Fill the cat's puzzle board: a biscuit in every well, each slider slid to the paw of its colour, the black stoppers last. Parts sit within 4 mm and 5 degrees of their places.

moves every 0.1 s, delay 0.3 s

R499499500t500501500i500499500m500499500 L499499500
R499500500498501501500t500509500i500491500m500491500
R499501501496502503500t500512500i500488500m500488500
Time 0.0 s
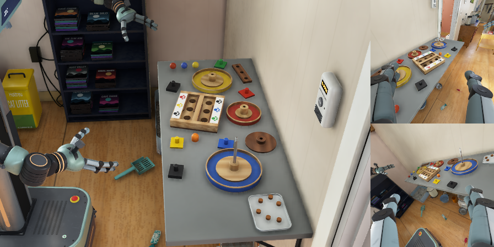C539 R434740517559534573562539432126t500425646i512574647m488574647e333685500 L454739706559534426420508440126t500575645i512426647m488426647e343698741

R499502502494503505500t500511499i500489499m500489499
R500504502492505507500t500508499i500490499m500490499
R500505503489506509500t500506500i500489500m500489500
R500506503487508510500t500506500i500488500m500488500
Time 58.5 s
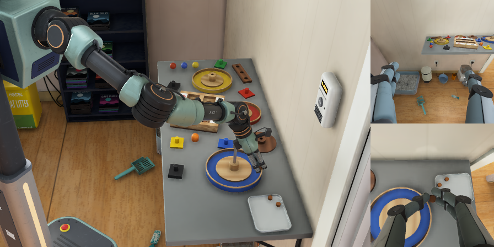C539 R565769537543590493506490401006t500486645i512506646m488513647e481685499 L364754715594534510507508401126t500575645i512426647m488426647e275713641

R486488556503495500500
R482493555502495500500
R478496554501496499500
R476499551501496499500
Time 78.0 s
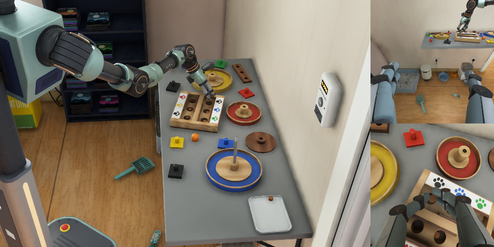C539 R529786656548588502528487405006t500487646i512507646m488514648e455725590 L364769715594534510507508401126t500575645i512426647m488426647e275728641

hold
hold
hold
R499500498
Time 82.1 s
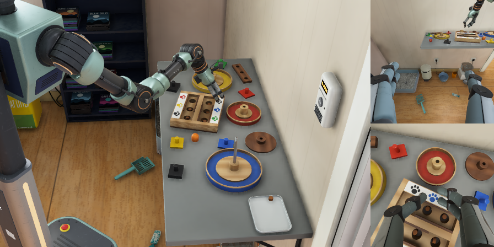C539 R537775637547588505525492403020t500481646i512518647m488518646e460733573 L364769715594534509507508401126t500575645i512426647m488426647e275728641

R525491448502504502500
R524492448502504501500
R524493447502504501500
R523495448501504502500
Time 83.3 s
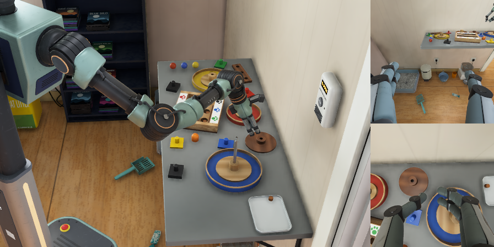C539 R565768573542591501508498400020t500481646i512518647m488518646e482715519 L364769715594534510507508401126t500575645i512426647m488426647e275728641

R511516446495506499500
R510518448495506498500
R509520451495506498500
R507520456495505498500
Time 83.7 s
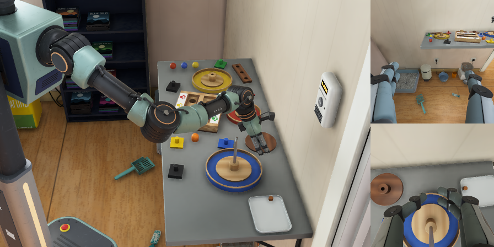C539 R571773551542591494501493400020t500481646i512518647m488518646e483707509 L364769715594534510507508401126t500575645i512426647m488426647e275728641

R504521463496504498500
R503520472497503499500
R502519480498503499500
R501516488
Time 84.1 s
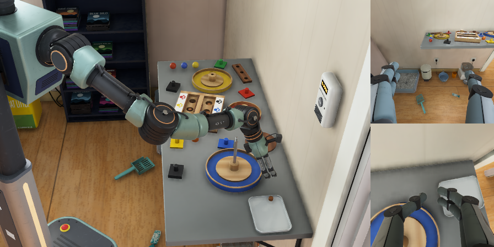C539 R575781531543589484492486401020t500481646i512518647m488518646e482706506 L364769715594534510507508401126t500575645i512426647m488426647e275728641

R500511493
R500505497
R499501499
hold
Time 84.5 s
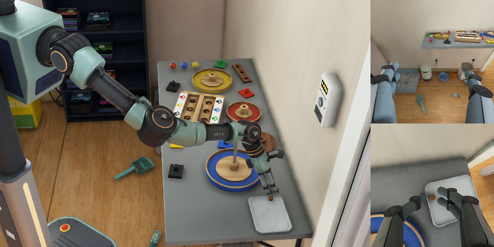C539 R576789522543588480488483402020t500481646i512518647m488518646e480711509 L364769715594534510507508401126t500575645i512426647m488426647e275728641

hold
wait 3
R498499500
hold
R499498500
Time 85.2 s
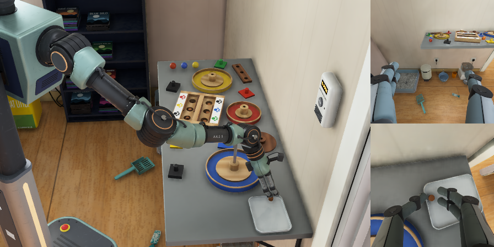C539 R576791521543588480488483402020t500481646i512518647m488518646e480712509 L364769715594534510507508401126t500575645i512426647m488426647e275728641

hold
hold
R498502500497500501500t500504500i500495500m500497501
R498505501495500502500t500505500i500494500m500496501
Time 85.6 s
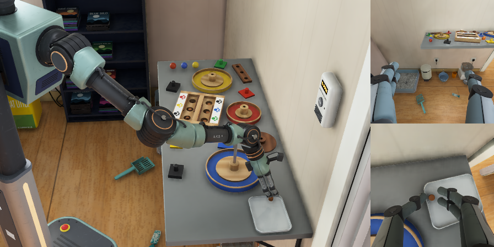C539 R576791522543588480488483402020t500481646i512518647m488518646e480712509 L364769715594534510507508401126t500575645i512426647m488426647e275728641

R498508502494500502500t500505500i500494500m500495500
R498508502494500502500t500505500i500494500m500494500
R498508501496500502500t500505500i500494500m500494500
R498507499t500505500i500494500m500494500
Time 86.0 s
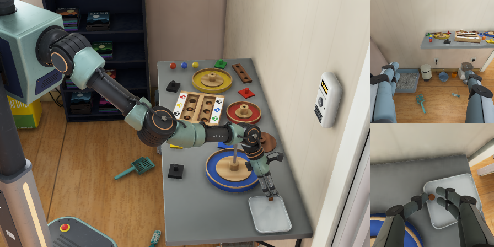C539 R576792522542588476489479403013t500484646i512514647m488515647e480713512 L364769715594534510507508401126t500575645i512426647m488426647e275728641

R497504496499500500500t500505500i500494500m500494500
R497501493t500505500m500495500
R498499490t500503499i500497499m500497499
R498499489t500502498i500497498m500497498
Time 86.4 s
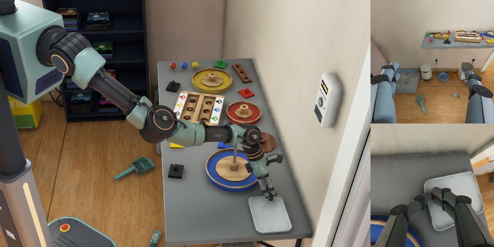C539 R575796522540587472489474404001t500490646i512508647m488509647e480717518 L364769715594534510507508401126t500575645i512426647m488426647e275728641

R498499490
R498499492t500503499i500497499m500497499
hold
hold
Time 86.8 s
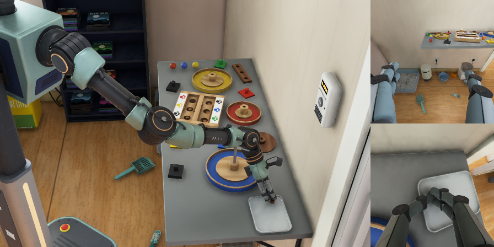C539 R575796519540587471489473404000t500493645i512504646m488505646e480716516 L364769715594534510507508401126t500575645i512426647m488426647e275728641

hold
Ri500498499
R499498499
R500496497503501499500t500498500i500502500m500502500
R501494496505501498500t500492500i500510500m500509500
R501495496506500497500t500487500i500514500m500514500
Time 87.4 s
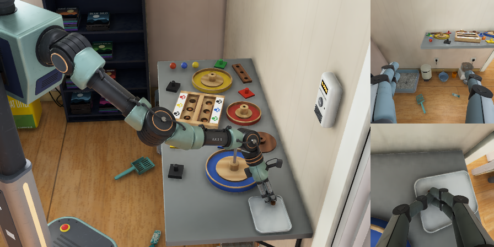C539 R574796517540587471489473404000t500494645i512503646m488504646e480716514 L364769715594534510507508401126t500575645i512426647m488426647e275728641

R501496498507500497500t500489501
R500498498i500508501
Ri500504500
Rt500499500
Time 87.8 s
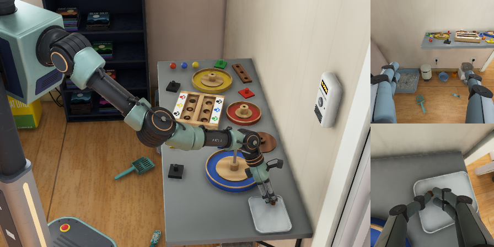C539 R575795516542587476488479403007t500487645i512511646m488511646e479713511 L364769715594534510507508401126t500575645i512426647m488426647e275728641

hold
hold
hold
R504501500
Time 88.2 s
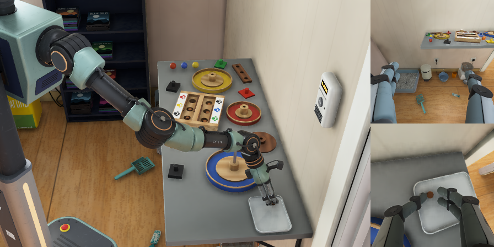C539 R575795516543588479488483402020t500481646i512518646m488518646e479712509 L364769715594534510507508401126t500575645i512426647m488426647e275728641

R507504501
R505507502
R501508502500499500500
hold
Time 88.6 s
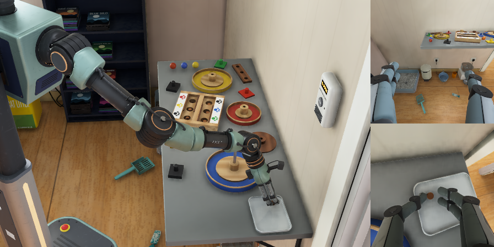C539 R577795516543588479487483402021t500481646i512519646m488518646e480714512 L364769715594534510507508401126t500575645i512426647m488426647e275728641

R499501499
hold
hold
Rt500504500i500497500m500497500
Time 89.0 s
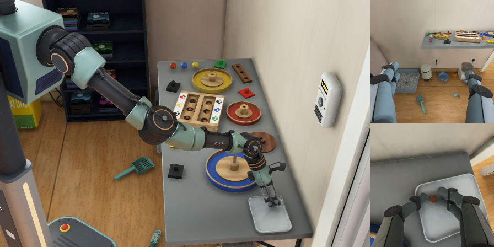C539 R578798517543588480488483402020t500481645i512519646m488518646e480715515 L364769715594534510507508401126t500575645i512426647m488426647e275728641

R499499499i500496500m500496500
Rt500504500i500496500
Rt500504500i500496500m500496500
Rt500504500i500496500m500496500
Rt500499500i500496500m500501500
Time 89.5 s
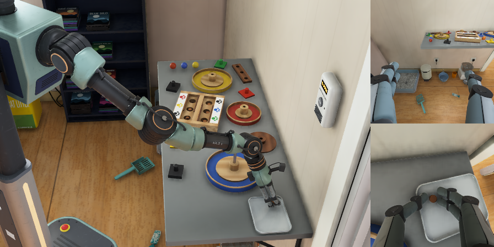C539 R577798517543588480488483402015t500484645i512517646m488516646e480715515 L364769715594534510507508401126t500575645i512426647m488426647e275728641

Rt500499500i500496500m500501500
Ri500496500
Ri500496500
Ri500496500
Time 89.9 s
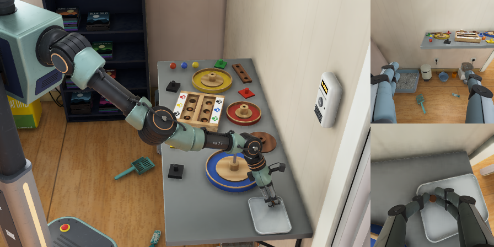C539 R577798516543588479488483402010t500486646i512512646m488515647e480715515 L364769715594534510507508401126t500575645i512426647m488426647e275728641

Ri500495500
Rt500503499i500499499m500497499
Rt500504499i500499499
Rm500497499
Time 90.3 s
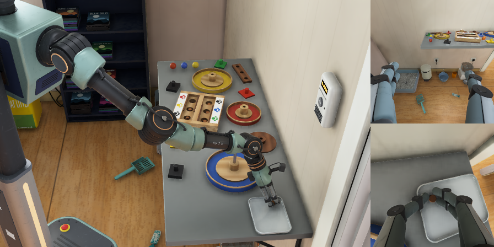C539 R578798516543588479488483402009t500485646i512508646m488515647e480715515 L364769715594534510507508401126t500575645i512426647m488426647e275728641

Rm500497499
hold
hold
R499488500
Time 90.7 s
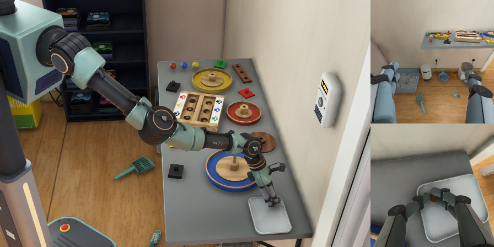C539 R578798516543588479488483402006t500487645i512506646m488515646e480715515 L364769715594534510507508401126t500575645i512426647m488426647e275728641

R499477502
R498466510501499499500
R495462519502497500500
R492461531502495500500
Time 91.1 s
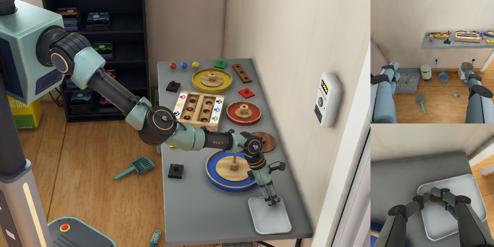C539 R578795517543588479488483402006t500487645i512506646m488515646e480714513 L364769715594534510507508401126t500575645i512426647m488426647e275728641

R490463540502494500500
R488466547503494500500
R487467549504493500500
R484471550504493500500
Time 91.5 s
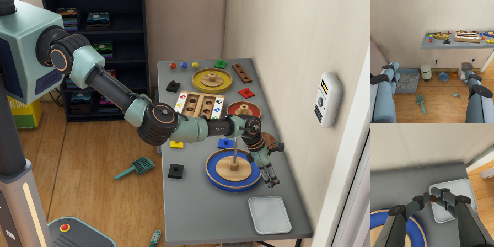C539 R576781526545588483493485401006t500487645i512506646m488515646e481705504 L364769715594534510507508401126t500575645i512426647m488426647e275728641

R482473549503493500500
R479475549504493500500
R475478548504493500500
R469482546505493500500
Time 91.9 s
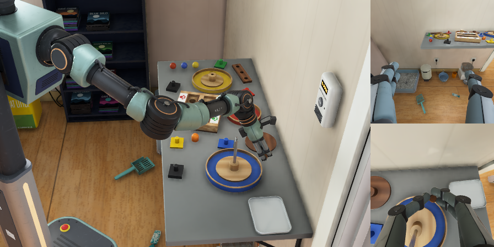C539 R571768547546588491502489401006t500487645i512506646m488515646e484698502 L364769715594534510507508401126t500575645i512426647m488426647e275728641

R464486544505494500500
R459492538505494500500
R453497535506495500500
R449502528506496500500
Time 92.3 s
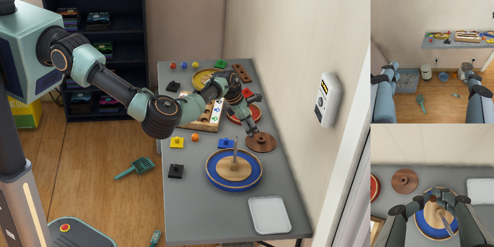C539 R560760567547588501512495401006t500487645i512506646m488515646e484698504 L364769715594534510507508401126t500575645i512426647m488426647e275728641

R447506523506496501500
R446509519506497501500
R444512517506497502500
R444513514506498502500
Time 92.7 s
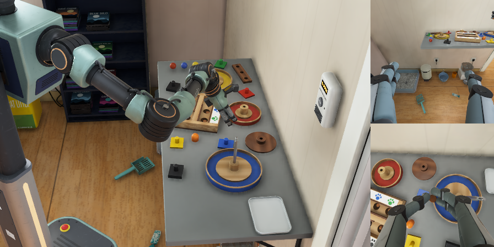C539 R541760581547588511518502402006t500487645i512506646m488515646e483700502 L364769715594534510507508401126t500575645i512426647m488426647e275728641

R447513511506498502500
R451513509505498501500
R455513508505498501500
R464510506504499501500
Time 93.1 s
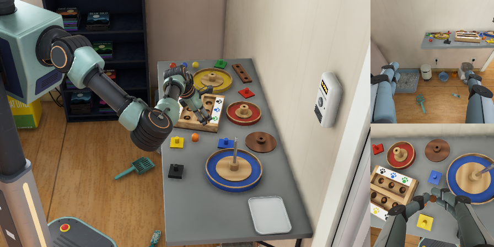C539 R519765589545587520522511403006t500487645i512506646m488515646e477706500 L364769715594534510507508401126t500575645i512426647m488426647e275728641

R470509504503499501500
R479506503502499501500
R485505502
R492502500
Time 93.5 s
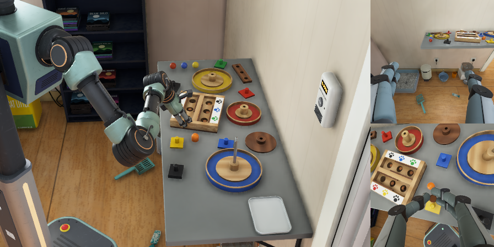C539 R502770592543586526524517404006t500487645i512506646m488515646e464721498 L364769715594534510507508401126t500575645i512426647m488426647e275728641

R497501499501500500500
hold
hold
R500499499
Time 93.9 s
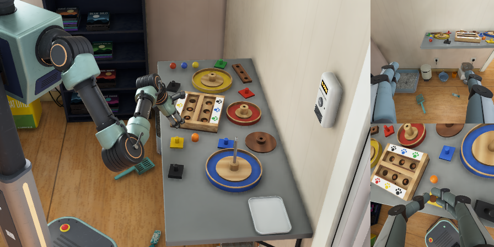C539 R496771593543586528524518405006t500487645i512506646m488515646e456728499 L364769715594534510507508401126t500575645i512426647m488426647e275728641

hold
hold
R500500499
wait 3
B501501499
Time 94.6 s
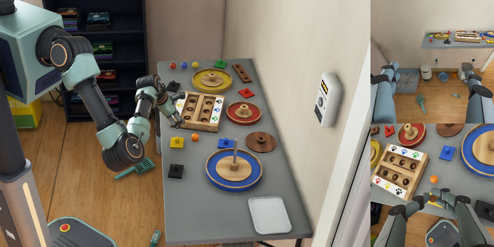C539 R496772593543586528524519405006t500487645i512506646m488515646e456727499 L364769715594534510507508401126t500575645i512426647m488426647e275728641

B507505497
B515511493
B524517489
B532523485
B538527482
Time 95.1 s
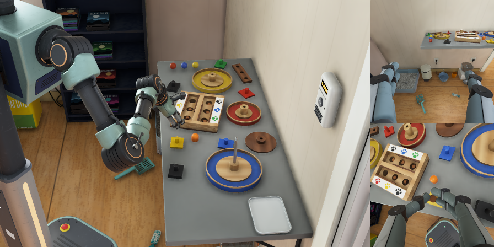C539 R497772593543586528524519405006t500487645i512506646m488515646e456727500 L364769716594534509507508401126t500575645i512426647m488426647e275728642

B545531479
R500499500 B551535476
B554537474
B556539473
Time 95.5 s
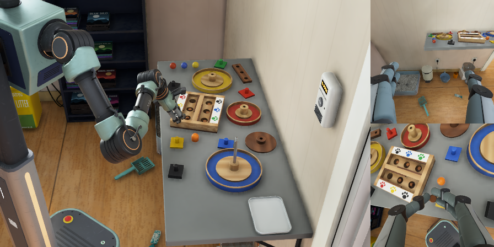C539 R497772603544586527520519404006t500487645i512506646m488515646e453727510 L370769730594534506503508400126t500575645i512426647m488426647e278728660

B560541472
B561541471
B559540472
B559540472
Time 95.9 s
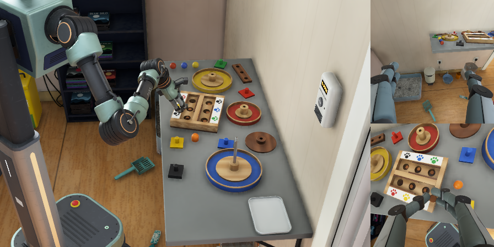C539 R500772619546586523513519403006t500487645i512506646m488515646e450727530 L383769756594534499496508400126t500575645i512426647m488426647e286728692

B555538474
B551535476
B547532478
B541528480
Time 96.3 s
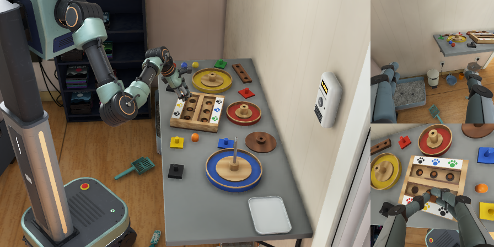C539 R505772638547586519505519402006t500487645i512506646m488515646e447727553 L399769784594534491488508401126t500575645i512426647m488426647e297728728

B533523484
B526519487
B518513492
B510507495
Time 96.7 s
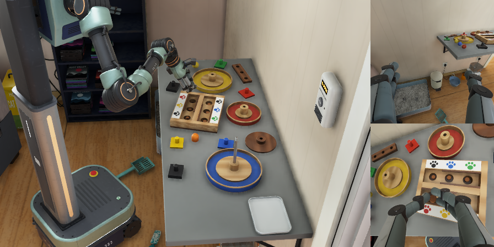C539 R510772652549586516499519402006t500487645i512506646m488515646e447727571 L413769804593534485481508402126t500575645i512426647m488426647e308728755

hold
hold
hold
hold
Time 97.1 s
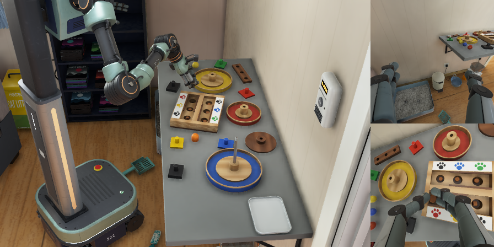C539 R512772659549586515496519402006t500487645i512506646m488515646e447727578 L420769813592534482479508403126t500575645i512426647m488426647e313728767

hold
hold
hold
hold
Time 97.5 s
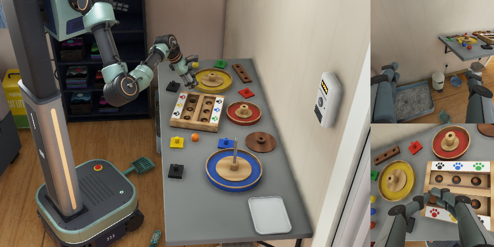C539 R512772657549586515496519402006t500487645i512506646m488515646e447727578 L420769812592534483479508403126t500575645i512426647m488426647e313728766

hold
hold
R500502500497501500500
R500505502493502501500
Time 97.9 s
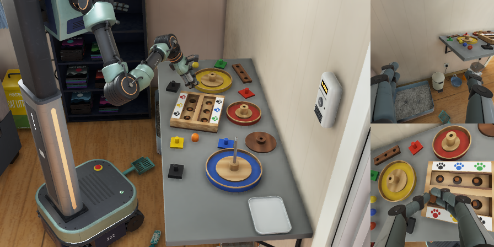C539 R512772658549586515496519402006t500487645i512506646m488515646e447727579 L420769813592534483479508403126t500575645i512426647m488426647e313728766

R498507504489503501500
R498509504486504501500
R497511504485504502500
R497513504486504502500
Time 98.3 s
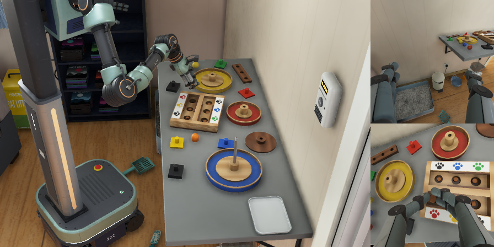C539 R513773658549587511495515401006t500487645i512506646m488515646e444733584 L420769812592534483479508403126t500575645i512426647m488426647e313728766

R498518503488503502500
R499521501492502501500
R499520500496501500500
R499515499
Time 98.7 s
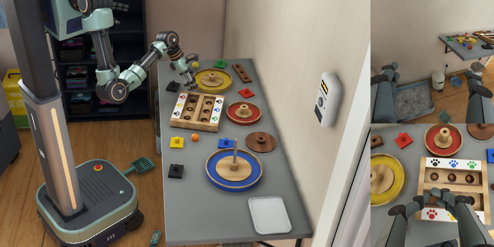C539 R512778660546588491490495401006t500487645i512506646m488515646e433747609 L420769813592534483479508403126t500575645i512426647m488426647e313728766

R499508499
hold
hold
hold
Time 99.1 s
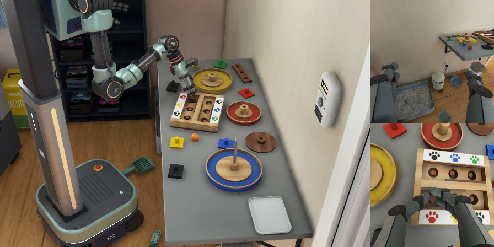C539 R511786660545588483488487402006t500487645i512506646m488515646e428750617 L420769813592534483479508403126t500575645i512426647m488426647e313728766

hold
hold
hold
R500500498
R501500498
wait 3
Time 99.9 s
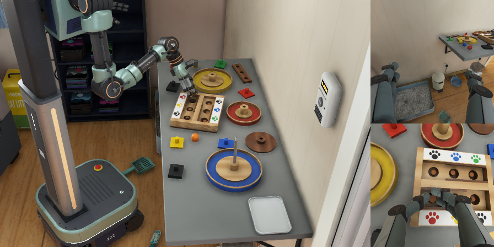C539 R511786660545588483488488402006t500487645i512506646m488515646e428750617 L420769813592534483479508403126t500575645i512426647m488426647e313728766

R499505497
R499511496
R499513496
R499511498
R499506499
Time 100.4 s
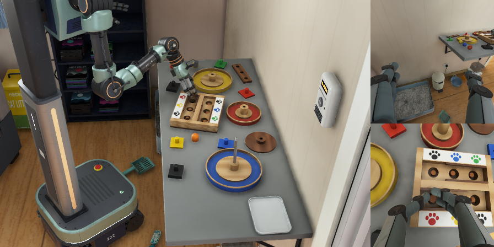C539 R512787660545588483488488402006t500487645i512506646m488515646e428749616 L420769813592534483479508403126t500575645i512426647m488426647e313728766

hold
hold
hold
Rt500501500m500499500
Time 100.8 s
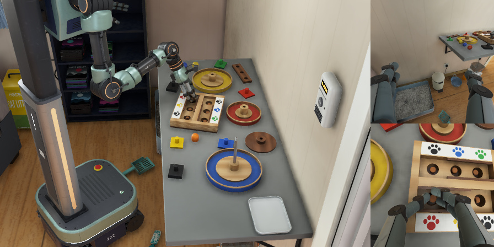C539 R511791659545588483488487402006t500487645i512506646m488515646e426749616 L420769813592534483479508403126t500575645i512426647m488426647e313728766

Rt500499500i500501500m500501500
Rt500498500i500503500m500502500
R500499499t500496500i500504500m500504500
Rt500495500i500505500m500505500
Ri500509501m500502500
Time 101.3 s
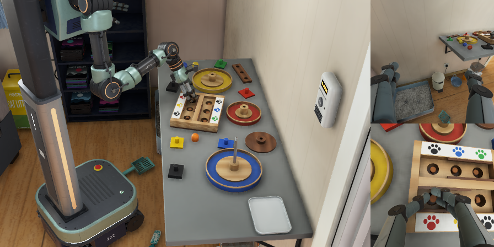C539 R511791659545588483488487402007t500487645i512506646m488515647e426749616 L420769813592534483479508403126t500575645i512426647m488426647e313728766

Ri500508501m500499500
Ri500506501
Rm500499500
Ri500502500
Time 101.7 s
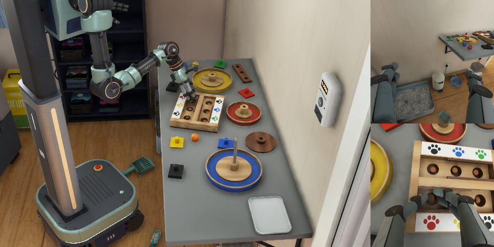C539 R511791659545588483488487402017t500482645i512513646m488519647e427749616 L420769813592534483479508403126t500575645i512426647m488426647e313728766

hold
hold
R500491499
R500481499499499500500
R500471498499497500500
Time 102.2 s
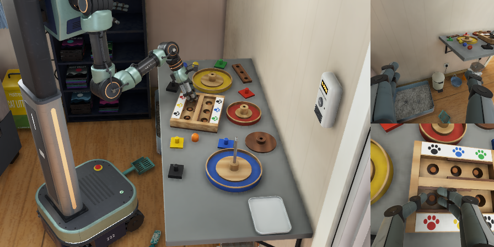C539 R511791659545588483488487402020t500481645i512518647m488518647e427749616 L420769813592534483479508403126t500575645i512426647m488426647e313728766

R501466497499493501500
R503471495500489501500
R504479494499485501500
R504488493499482501500
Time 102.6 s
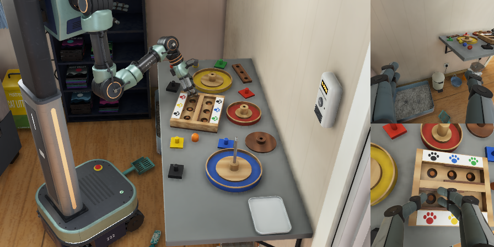C539 R511783659546588484491487401020t500481645i512518647m488518647e428749615 L420769813592534483479508403126t500575645i512426647m488426647e313728766

R503492494499482501500
R504494494499481500500
R503495495499482500500
R503495495498483499500
